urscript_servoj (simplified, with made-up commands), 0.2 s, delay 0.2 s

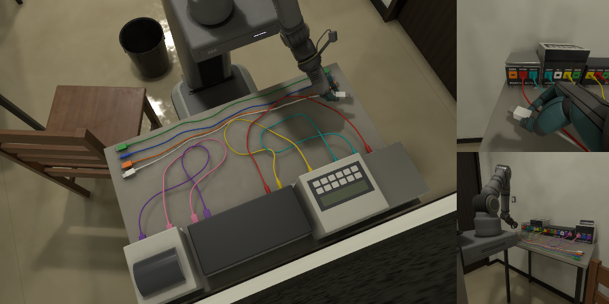R joints -15 33 19 133 27 -43 36, 446 235 79, 28 60 -75, 91 -42 0, 5, tips 13 27 104, 13 51 105, 6 38 53. Torso joints 576. Base. Camera 815 -197 974, -34 8 -94, 37 93 -5
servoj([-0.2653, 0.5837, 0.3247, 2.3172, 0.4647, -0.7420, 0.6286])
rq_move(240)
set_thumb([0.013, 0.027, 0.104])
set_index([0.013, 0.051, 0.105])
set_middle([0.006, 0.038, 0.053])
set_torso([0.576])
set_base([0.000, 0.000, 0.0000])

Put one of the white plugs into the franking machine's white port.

servoj([-0.3432, 0.6116, 0.2749, 2.2115, 0.8936, -0.7894, 0.5192])
rq_move(255)
set_thumb([0.015, 0.041, 0.099])
set_index([0.015, 0.037, 0.100])
set_base([0.000, 0.000, 0.0001])
